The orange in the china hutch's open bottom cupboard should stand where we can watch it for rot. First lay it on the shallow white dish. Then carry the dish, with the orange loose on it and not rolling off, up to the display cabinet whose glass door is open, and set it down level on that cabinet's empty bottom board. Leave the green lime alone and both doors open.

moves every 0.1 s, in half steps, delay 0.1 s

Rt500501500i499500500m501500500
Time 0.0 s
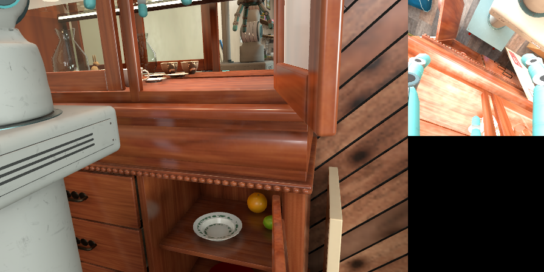C515 R469470420500600500407500536185t500394679i591553679m409553679e416386328

R508504498499502502500t500512500i490494500m510494500
R522512493497504501500
R542522487494508501500t500511499i491495499m509495499
R563532482493512503500t500507499i491495499m509495499
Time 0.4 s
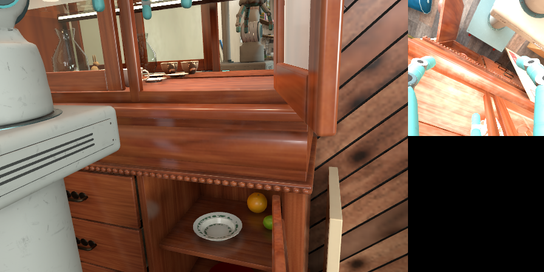C515 R472472419499600499408500538169t500406679i582547679m418547679e416386330

R574546475492516504500t500506500i490494500m510494500
R576556469492520504500t500505500i490494500m510494500
R566570463493524503500t500506500i489494500m511494500
R551580457498526499500t500507500i490494500m510494500
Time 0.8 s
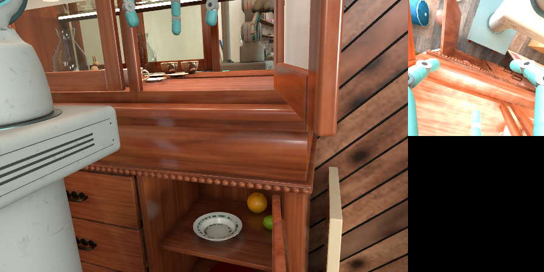C515 R488483413494600493414498550147t500413679i571541679m429541679e419383343

R534588453501530496500t500508500i490494500m510494500
R519592450502532494500t500508500i490494500m510494500
R512594450503530492500t500509500i496497500m504497500
R508594452503530492500t500509500i496498500m504498500
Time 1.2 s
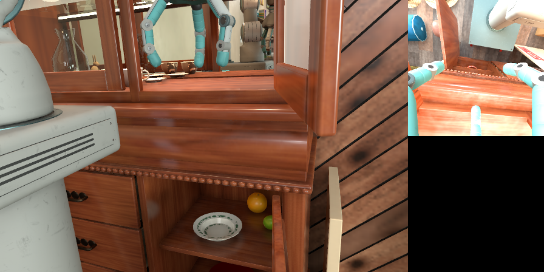C515 R494502403494600495427499568122t500423679i559534679m441534679e422383349

R507596457503528492500t500509500
R507600461504524491500t500498500
R505602467507520490500t500507500i486492499m514492499
R503604473507516490500t500504500i499500500m501500500
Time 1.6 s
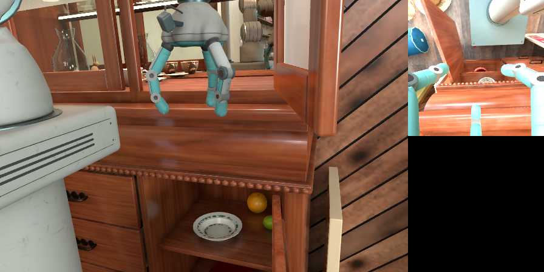C515 R497524394498600499442500581115t500429679i556533679m444533679e426385353

R503604481508510488500t500514499i487492498m513492498
R503606485508506488500t500501500i506504500m494504500
R501606491509504487500t500499500
R501606496509502487500
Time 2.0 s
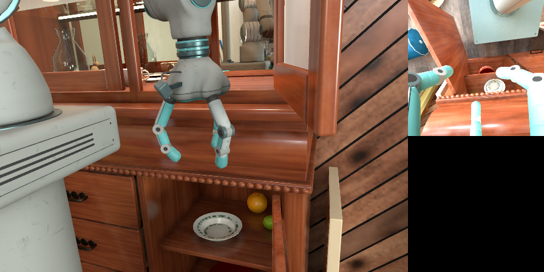C515 R498547391504600504448499585098t500438679i549529678m450529678e436388362

R502606497509500487500
R502606497512500486500
R499600497512500486500
R501590496509500487500
